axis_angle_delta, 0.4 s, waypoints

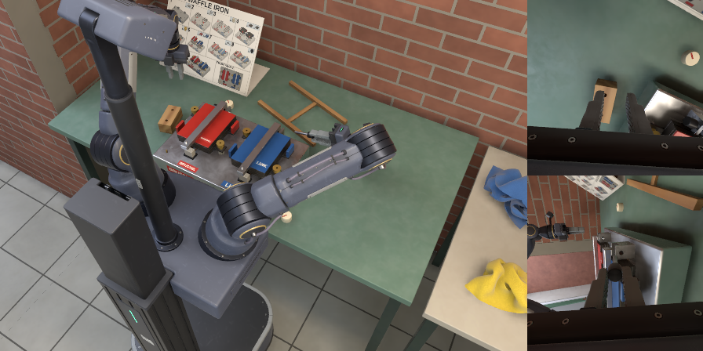R 505 -186 970, 4 96 -28, 7 -28 -96, 18. L 511 367 989, 1 0 -100, 35 -94 0, 28. Base. Camera -464 -579 2096, 53 32 -79, 50 -86 -1

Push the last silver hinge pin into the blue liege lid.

right position: -0.2 1.5 -4.7; rotation: 0.99 -0.05 0.12 16.3; gripper: 0.0
left position: 0.0 0.0 0.0
base: 0.0 0.0 0.0
